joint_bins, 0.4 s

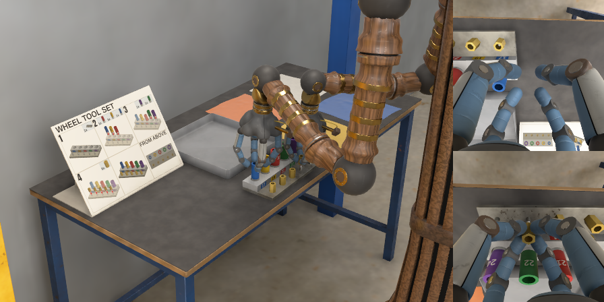R joints 66 21 -116 110 15 -96 7, 452 -28 65, 9 0 -100, 68 73 7, 15, tips 0 -17 178, 17 0 178, 0 17 178, -17 0 178. L joints -63 -14 48 124 9 -109 -25, 470 208 144, 9 2 -100, -72 69 -5, 36, tips 0 28 179, 28 0 179, 0 -28 179, -28 0 179. Torso joints 602. Base. Camera -614 1698 1166, 55 -69 -47, -78 -63 0

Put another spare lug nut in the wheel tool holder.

131 131 122 127 128 135 131 0 128 128 128 128 128 128 128 128 128 128 128 128 128 128 128 128 128 128 128 47 128 128 128 128 128 128 128 128 128 128 128 128 128 128 128 128
